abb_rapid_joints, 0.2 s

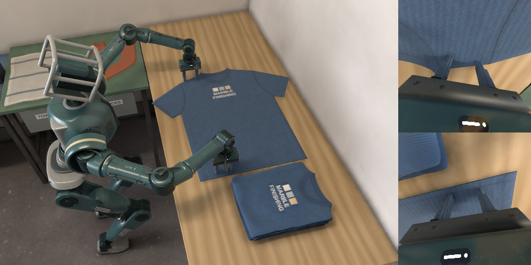R joints 91 39 -90 68 -90 91 -60, 575 -279 820, -1 -1 -100, -100 2 1, 55. L joints -66 141 47 68 119 -74 -73, 566 342 826, -1 0 -100, -100 1 1, 55. Torso joints 246. Base. Camera 297 -1123 2114, 13 63 -76, 97 -23 -3
T_ROB_R: MoveAbsJ [90.8,38.5,-90.0,67.6,-89.7,91.2,-59.8], vmax, fine, tool0;
T_ROB_R: g_MoveTo 55.5;
T_ROB_L: MoveAbsJ [-66.2,141.1,47.2,67.6,118.6,-73.8,-73.2], vmax, fine, tool0;
T_ROB_L: g_MoveTo 54.6;
Set_torso [246.2];
Set_base [0.0,0.0,0.0];

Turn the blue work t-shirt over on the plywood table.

T_ROB_R: MoveAbsJ [90.4,38.5,-90.1,67.6,-89.8,90.8,-59.8], vmax, fine, tool0;
T_ROB_L: MoveAbsJ [-66.8,141.2,47.2,67.2,118.5,-73.5,-73.3], vmax, fine, tool0;
Set_base [-0.1,-0.1,0.0];
